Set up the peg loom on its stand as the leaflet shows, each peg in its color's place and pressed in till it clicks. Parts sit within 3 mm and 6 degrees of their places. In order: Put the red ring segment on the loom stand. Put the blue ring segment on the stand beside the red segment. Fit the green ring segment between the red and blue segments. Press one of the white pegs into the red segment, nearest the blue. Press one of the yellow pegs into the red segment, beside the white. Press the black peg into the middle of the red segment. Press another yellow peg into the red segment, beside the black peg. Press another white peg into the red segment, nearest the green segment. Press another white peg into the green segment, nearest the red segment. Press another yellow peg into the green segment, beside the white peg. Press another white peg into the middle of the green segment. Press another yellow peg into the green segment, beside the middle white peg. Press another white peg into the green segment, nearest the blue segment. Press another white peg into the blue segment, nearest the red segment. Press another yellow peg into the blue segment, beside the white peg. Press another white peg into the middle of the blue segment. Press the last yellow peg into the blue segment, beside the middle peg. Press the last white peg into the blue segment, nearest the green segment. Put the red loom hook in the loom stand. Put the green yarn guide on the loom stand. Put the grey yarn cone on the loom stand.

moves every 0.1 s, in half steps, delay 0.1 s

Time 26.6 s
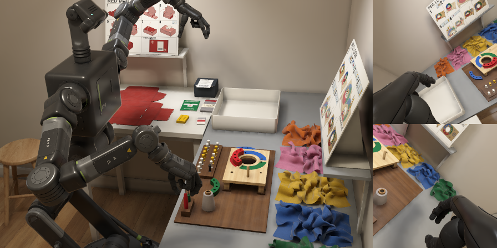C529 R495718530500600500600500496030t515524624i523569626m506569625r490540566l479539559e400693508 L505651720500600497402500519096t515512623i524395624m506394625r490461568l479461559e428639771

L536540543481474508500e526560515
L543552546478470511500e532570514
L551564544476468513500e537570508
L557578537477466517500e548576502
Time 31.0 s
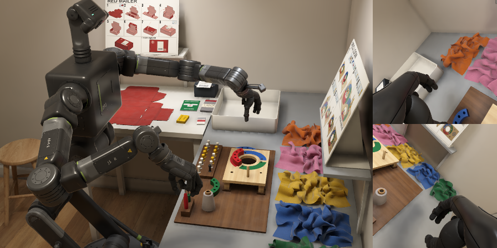C529 R496718530500600500600500496030t515524624i523569626m506569625r490540566l479539559e400693508 L563724667500600500443500418066t515494624i524415626m506412625r490460567l479461559e499687707

L498552502t500489500i500512500m500512500e496518499
L498552502t500490500i500505500m500511500
L497552503500500500500t500497500i500505500m500505500
L498550502t500498500m500504500
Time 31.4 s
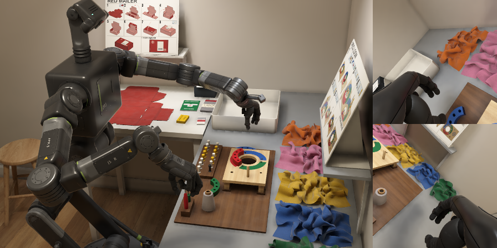C529 R495718530500600500600500496030t515524624i523569626m506569625r490540566l479539559e400693508 L563735667500600500444500417038t515480624i524429626m506427625r490460567l479461559e497691707

L498550502t500501500i500501500m500501500
L498550502t500495499i500503499m500504499r500500499
L498550502t500498500i500501500m500501500
L498548502t500496500i500502500m500502500
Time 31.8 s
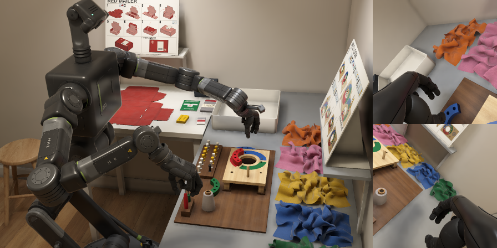C529 R496718530500600500600500496030t515524624i523569626m506569625r490540566l479539559e400693508 L563746667500600500444500417033t515478624i524430625m506430625r490460566l479461559e496696706

L498540500t500493499i499504499m500504499r500500498l500500498
L498530502t499500500i500499500m500499500r499500500l500500501
L498520502t500502500r500500501l500500501
L498514502r500500501
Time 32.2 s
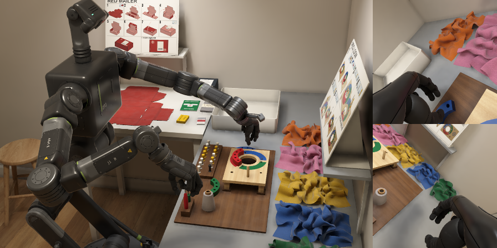C529 R496718530500600500600500496030t515524624i523569626m506569625r490540566l479539559e400693508 L563755667500600500443500418023t515472624i523434625m506434624r490460565l479461558e495700705

L498506502
hold
hold
L500514500e501498496
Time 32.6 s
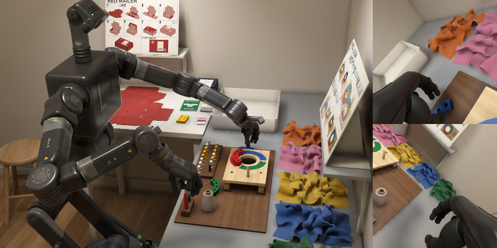C529 R496718530500600500600500496030t515524624i523569626m506569625r490540566l479539559e400693508 L563757668500600500444500417030t515476624i524431625m506431625r490460566l479461560e494701704

L500528498
L500532498
L500526500
L498518502
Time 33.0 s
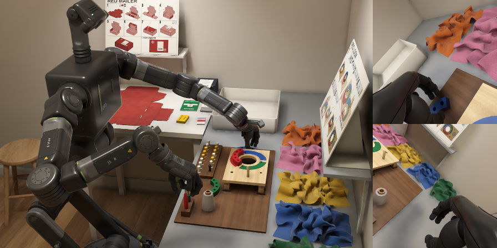C529 R496718530500600500600500496030t515524624i523569626m506569625r490540566l479539559e400693508 L563761667500600500443500418030t515476624i524431625m506430625r490460566l479461560e494702703

L498510502
hold
L498500502
hold
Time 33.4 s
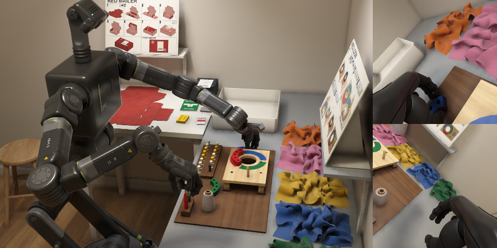C529 R496718530500600500600500496030t515524624i523569626m506569625r490540566l479539559e400693508 L563764667500600500443500418030t515476624i524431625m506430625r490460566l479461560e493703702

Lt500496500i500505500m500505500
hold
Lt500496500i500505500
Lt500496500i500505500m500505500
Li500505500m500505500
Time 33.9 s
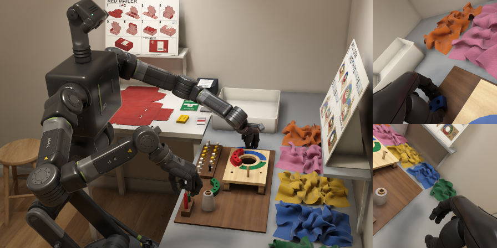C529 R496718530500600500600500496030t515524624i523569626m506569625r490540566l479539559e400693508 L563764667500600500443500418022t515472624i524435625m506435625r490460566l479461560e493703702

Lt500501500i500503500
Lt500496499i499502499m500501499
L498498500t501488497i499505498m500503498r500499498l500500498
Lt502479494i499508497m500506497r500500497l501500497
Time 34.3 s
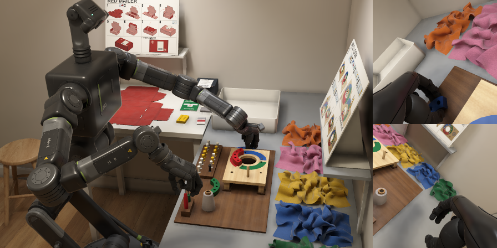C529 R496718530500600500600500496030t515524624i523569626m506569625r490540566l479539559e400693508 L563764667500600500444500417020t515472624i524438626m506438625r490460566l479461560e493703702

Lt502480494i499509497m500508497r500500497
L498494502t502481494i498511497m500509496r500500497l501499497
L498488502t502481494m499510496r500500497
L498476502500504500500r500500497l500500498
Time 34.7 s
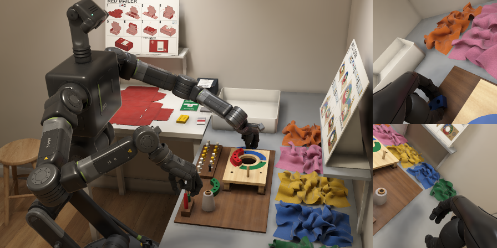C529 R496718530500600500600500496030t515524624i523569626m506569625r490540566l479539559e400693508 L563764667500600500444500417017t515470624i524438626m507438625r490460562l479460556e493703702

L500462500500512500500r500500497l500500498
L502448491500522500500
L505438476500530500500m500508497r500499497l500499498
L509438457500536500500
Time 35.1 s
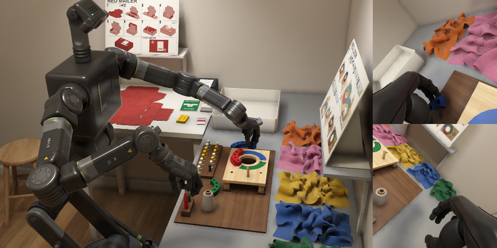C529 R496718530500600500600500496030t515524624i523569626m506569625r490540566l479539559e400693508 L563756665500600500435500424017t515470624i523438626m506438625r490460559l479460554e494701705

L512446442500538500500
L514458432500538500500r499499498l500499498e514472472
L517466427500538500500
L518474424500538500500
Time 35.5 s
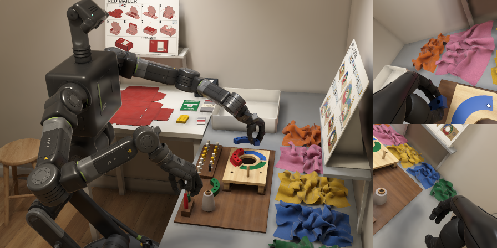C529 R495718530500600500600500496030t515524624i523569626m506569625r490540566l479539559e400693508 L566746653500600501417500444017t515470624i523438626m506438625r490459557l478459552e497695703

L517484427498538500500r500498499
L515496435498538500500
L511506446500538498500
L507514466500534498500
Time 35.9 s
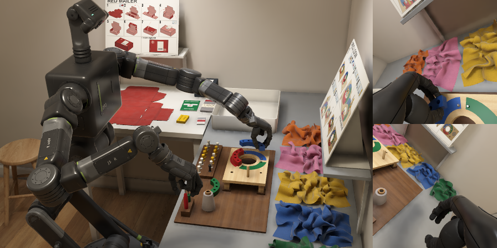C529 R496718530500600500600500496030t515524624i523569626m506569625r490540566l479539559e400693508 L570744638499600501405500469017t515470624i523438626m506438625r490457556l478458551e498693695

L503516485498530498500
L500512498498520500500
L498506502500510500500
hold
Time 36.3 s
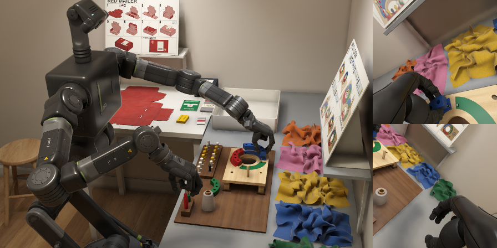C529 R496718530500600500600500496030t515524624i523569626m506569625r490540566l479539559e400693508 L571747634500600500401500486017t515470624i523438626m506438625r490457556l478458551e498694695

L498498502
hold
L497498503498500498500
L496504501498502498500
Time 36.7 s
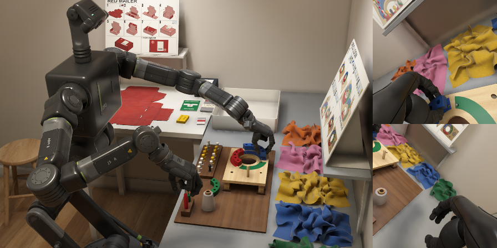C529 R496718530500600500600500496030t515524624i523569626m506569625r490540566l479539559e400693508 L571747634500600501401500487017t515470624i523438626m506438625r490457556l478458551e498694695

L493510497498504498500
L492510493498502498500
L493506495
L495502497
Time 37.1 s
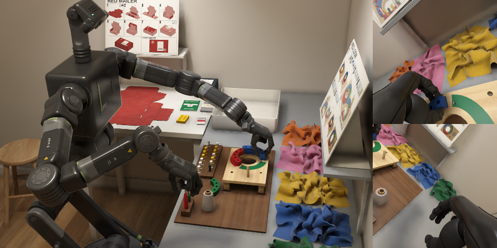C529 R496718530500600500600500496030t515524624i523569626m506569625r490540566l479539559e400693508 L570749633501600499401501488017t515470624i523438626m506438625r490457556l478458551e497695695

L496502501
L498504502
L499506504
L498508502
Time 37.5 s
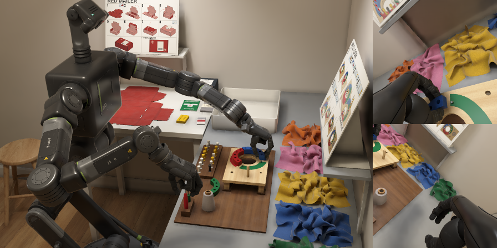C529 R495718530500600500600500496030t515524624i523569626m506569625r490540566l479539559e400693508 L569750633501600499401501488017t515470624i523438626m506438625r490457556l478458551e497696695

L498508502
hold
hold
L498498502t501485496i499508498m500506498
L498496502t500495499i500503499m500502499
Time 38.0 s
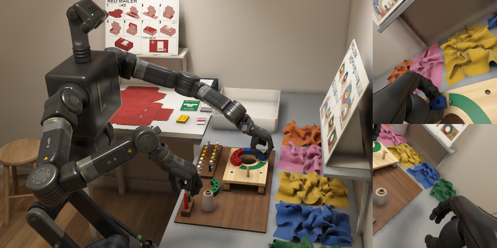C529 R495718530500600500600500496030t515524624i523569626m506569625r490540566l479539559e400693508 L569751633501600499401501488017t515470624i524438626m506438625r490457556l478458551e497697695

Lt500501500i500499500m500499500
L498496502t500501500i500499500m500499500
Lt500502500i500498500m500498500
L498494502t500502500i500498500m500498500
L498482502t500505500i500494500m500495500r500501501l500501501e505486503
L496470501500502500500t500504500m500495500r500501502
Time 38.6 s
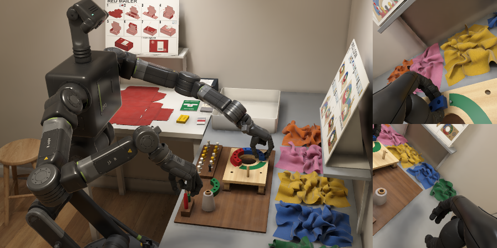C529 R496718530500600500600500496030t515524624i523569626m506569625r490540566l479539559e400693508 L569751633501600499401501488023t515473624i524435626m506435625r490457556l478458551e497697695

L481460488504512499500t500502500r500502506l501502505
L463460471506520501500r500501504l501501504
L438468452511526502500i500500499r500502507l501502504
L421478437513530501500r500501505l500500504
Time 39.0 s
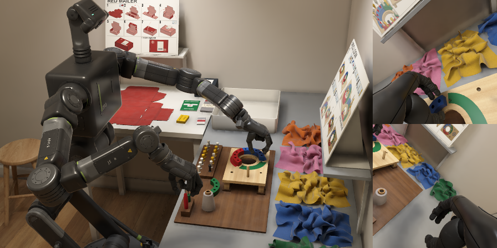C529 R496718530500600500600500496030t515524624i523569626m506569625r490540566l479539559e400693508 L564744629501600502400501498031t515476624i524431626m506431625r490459561l479460555e498693696

L411488429512532499500l500500504
L411494429510532500500r500500502e500498473
L411500431510532500500e499498469
L411500431512532497500e498498462
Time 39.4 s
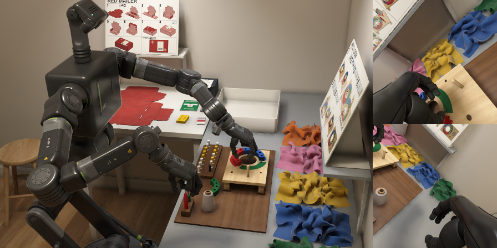C529 R495718530500600500600500496030t515524624i523569626m506569625r490540566l479539559e400693508 L547742615503599510402501520030t515476624i524431625m506431625r490460565l478461559e498693693

L409508430512532497500e494504454
L409514430512532497500e491508451
L414526435509532496500e489514451
L424536443509532496500
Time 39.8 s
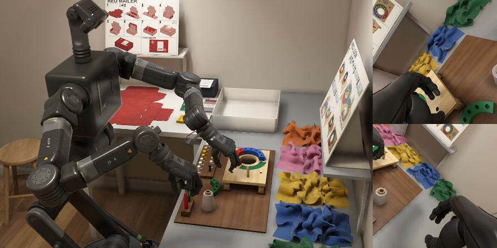C529 R495718530500600500600500496030t515524624i523569626m506569625r490540566l479539559e400693508 L529744600508598517409500542030t515476624i524431625m506431625r490460566l478461559e497694684

L449546462509530496500
L473552481507526496500
L489544496503514497500
L496530501
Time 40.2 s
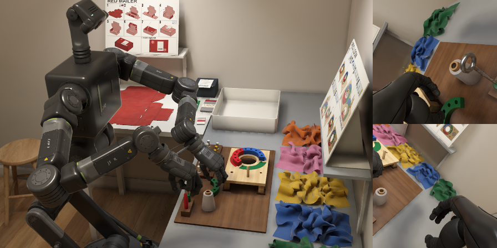C529 R495718530500600500600500496030t515524624i523569626m506569625r490540566l479539559e400693508 L520754593515597521419500559030t515476624i524431625m506431625r490460566l478461559e494698678

L498514502
hold
hold
hold
hold
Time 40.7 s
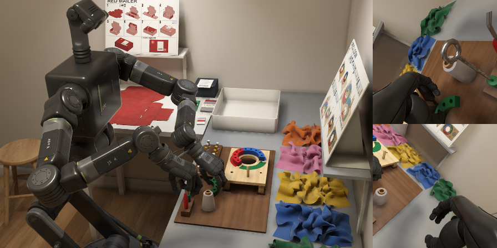C529 R495718530500600500600500496030t515524624i523569626m506569625r490540566l479539559e400693508 L520757593515597521419500559030t515476624i524431625m506431625r490460566l478461559e493700677

hold
L500496502
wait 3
L498512502
L498526502
L498534502
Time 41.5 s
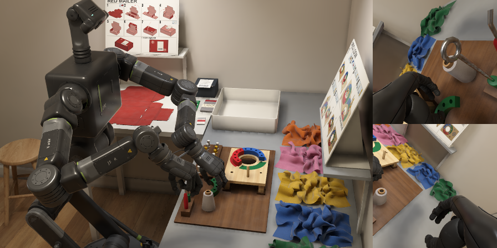C529 R495718530500600500600500496030t515524624i523569626m506569625r490540566l479539559e400693508 L520759593515597521419500559030t515476624i524431625m506431625r490460566l478461559e493700677

L498528500
L498518502e497502495
L498508502t500497500i500502500m500503500
Lt500495500i500504500m500505500
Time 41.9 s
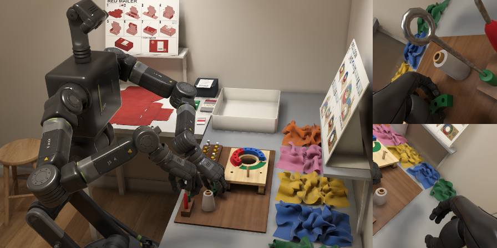C529 R495718530500600500600500496030t515524624i523569626m506569625r490540566l479539559e400693508 L520764593515597521419500559030t515476624i524431625m506431625r490460566l478461559e492703677

Lt500495500m500505500
Lt500495500i500504500m500505500
Lt500496500i500504500m500505500
Lt500501500m500501500
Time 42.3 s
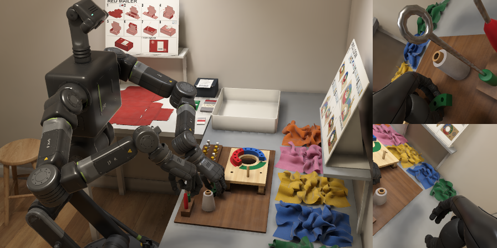C529 R495718530500600500600500496030t515524624i523569626m506569625r490540566l479539559e400693508 L520764593515597521419500559020t515471625i524435625m506436626r490460566l478461559e492702677

hold
Lt501491498i499502499m500504498l501500499
Lt502482495i499505499m500508497r500500497l501500497
Lt502477493i499507498m500510496
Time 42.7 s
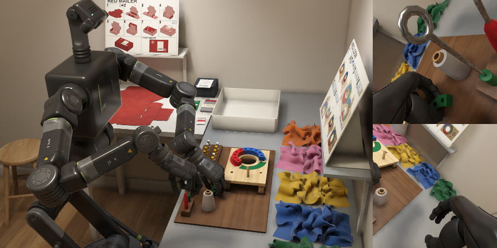C529 R495718530500600500600500496030t515524624i523569626m506569625r490540566l479539559e400693508 L520764593515597521419500559019t515471625i524437625m506437625r490460566l479461559e492702677

L498496502t502480493i499508497r500500497
L498488502i499510497m499511496r500500497l501500498
L500476502500502500500t501481494m499512495l501500498
L500458502500506500500r500500497l500500498
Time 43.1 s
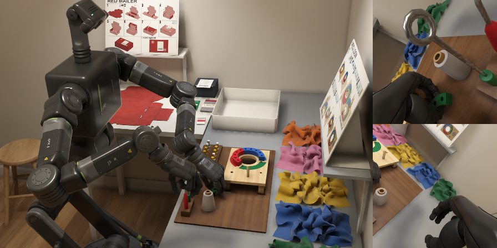C529 R496718530500600500600500496030t515524624i523569626m506569625r490540566l479539559e400693508 L520763593515597521419500559017t516469624i524437625m506437626r490460562l479461556e492702677

L501440504500512500500i498509497r500500497l500500498
L511424514500524500500
L530414524500538500500m499511495r500499497l500499498
L554422541500552502500e529440576
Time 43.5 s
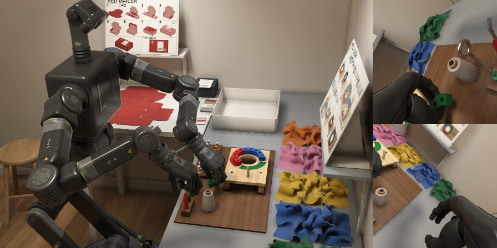C529 R495718530500600500600500496030t515524624i523569626m506569625r490540566l479539559e400693508 L522751595518596519428500569017t515469624i523437625m506438625r490460559l479461553e495697681

L571440554500560502500e523442585
L583460564500562502500r499499499l500499499
L588476565500562500500
L583490560498558500500e502474549
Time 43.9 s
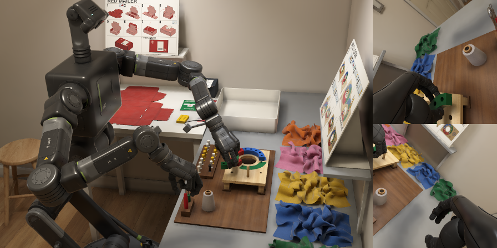C529 R496718530500600500600500496030t515524624i523569626m506569625r490540566l479539559e400693508 L537740605524597511462499592017t515469624i523437625m505438625r490459557l478459552e500686697

L575502553498552500500m500510496r500498499l500499499e500488527
L563512546498548500500
L549526536498546500500
L530534524498536498500
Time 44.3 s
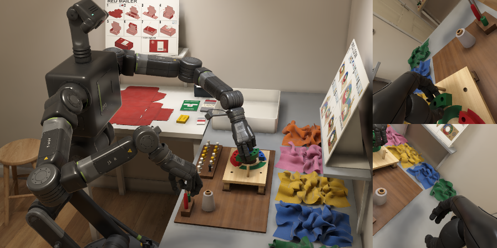C529 R496718530500600500600500496030t515524624i523569626m506569625r490540566l479539559e400693508 L552741614525597501497500600017t515469624i523437625m506438625r490457556l478458551e500684703

L513530512500522498500
L501520506500510498500
L498508500500504500500
hold
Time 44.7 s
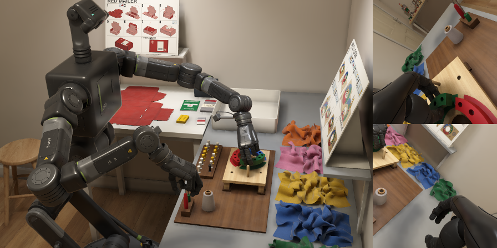C529 R496718530500600500600500496030t515524624i523569626m506569625r490540566l479539559e400693508 L555747616526597497511500599017t515469624i523437625m506438625r490457556l478458551e499689701

hold
Lt500480493
L497498505
L496502509502506500500
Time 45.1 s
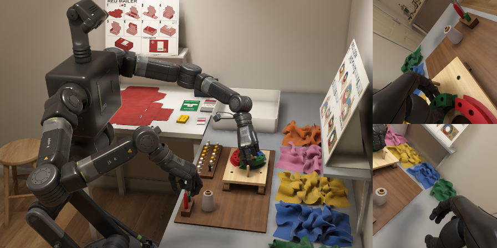C529 R496718530500600500600500496030t515524624i523569626m506569625r490540566l479539559e400693508 L555747616525597497511500599017t515469624i523437625m506438625r490457556l478458551e499689700

L494508511502510500500
L494510511500508500500
L496508509
L497504507
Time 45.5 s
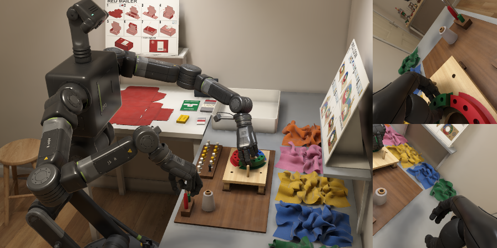C529 R496718530500600500600500496030t515524624i523569626m506569625r490540566l479539559e400693508 L554749618525597496516500599017t514469624i523437625m506438625r490457556l478458551e498691700

hold
L498502502
L498506502
L498508502
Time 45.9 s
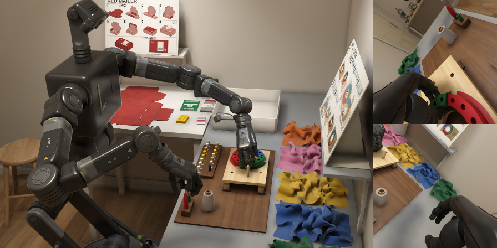C529 R496718530500600500600500496030t515524624i523569626m506569625r490540566l479539559e400693508 L554750618525597496516500599017t514469624i523437625m506438625r490457556l478458551e498691701

L498508502
hold
hold
L498498502t500485496i499506498m500508497
L498494502t500495499i500502500m500503499
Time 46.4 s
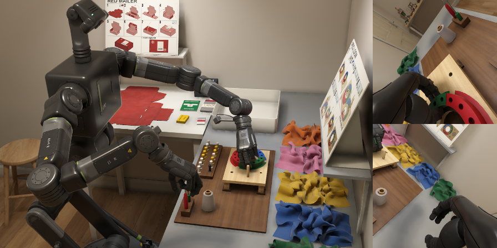C529 R495718530500600500600500496030t515524624i523569626m506569625r490540566l479539559e400693508 L554751618525597496516500599017t514469624i523437625m506438625r490457556l478458551e498692701

Lt500501500i500499500m500499500
Lt500501500i500499500
Lt500501500i500498500m500498500
L498494502t500502500i500498500m500498500
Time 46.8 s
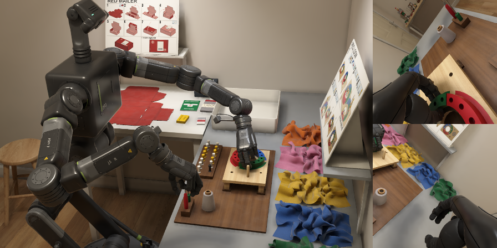C529 R496718530500600500600500496030t515524624i523569626m506569625r490540566l479539559e400693508 L554751618525597496516500599021t515471625i523436625m506436626r490457556l478458551e498692701

L498484502t500505500i500495500m500494500r500501501l500501501
L498470502r500501502
L490462510500494500500t500503500i500498500m500497500r500502506l501502505
L480464521500484502500t501497499i500503500m501503499r500502509l501502508e503470542
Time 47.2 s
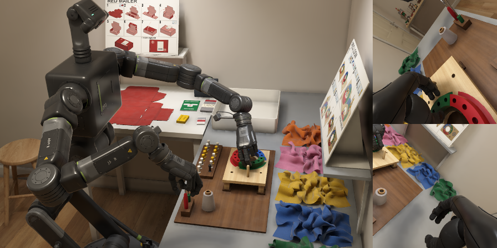C529 R496718530500600500600500496030t515524624i523569626m506569625r490540566l479539559e400693508 L554747618525597496516500599030t514476625i523431625m506431626r490458557l478459552e498691701

L465474536501468506500t501494499i500501500m501503499
L451482548500454508500t501488498i500504499m500505498r500500502l500500502
L443490556498444511500t500500501i501500500m500501500r500500502l500500501
L443494556497440513500t500495499i500504499m500503499r500500499l501500500
